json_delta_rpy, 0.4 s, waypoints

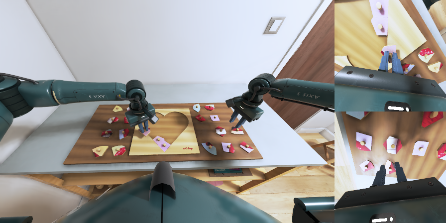R 442 -336 88, 1 0 -100, 95 32 1, 27. L 428 95 76, 0 1 -100, -52 86 0, 11. Base. Camera 111 -3 497, 71 -2 -70, -3 -100 0

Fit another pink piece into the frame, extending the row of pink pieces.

{"right": {"position": {"x": 3.9, "y": -38.9, "z": -9.7}, "rotation": {"roll": -0.3, "pitch": 0.1, "yaw": 1.6}}, "left": {"position": {"x": 7.3, "y": -30.6, "z": -7.3}, "rotation": {"roll": -0.4, "pitch": 0.2, "yaw": -8.9}, "grip": 0.00}}
